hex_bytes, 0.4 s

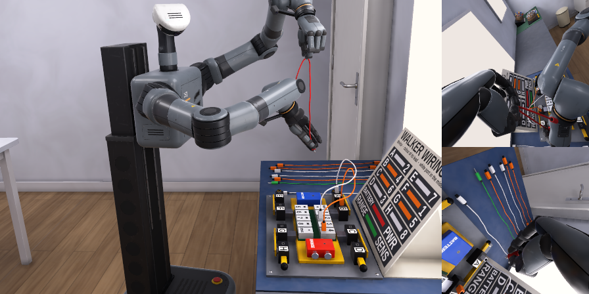R 282 420 1309, 56 74 -37, 26 27 93, 1, tips 15 36 122, 24 54 125, 6 52 124, -13 48 121. L 268 137 1314, 0 100 -1, -29 1 96, 0, tips 17 -39 108, 24 -50 109, 6 -45 63, -14 -42 56. Base. Camera 623, -1 30 95, 100 5 0

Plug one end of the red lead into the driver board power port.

8026C586F71C8E291BFFF80080080080080080080080080080080080080571C8A9800800800FFF800800800800800800800800800800800800800800800
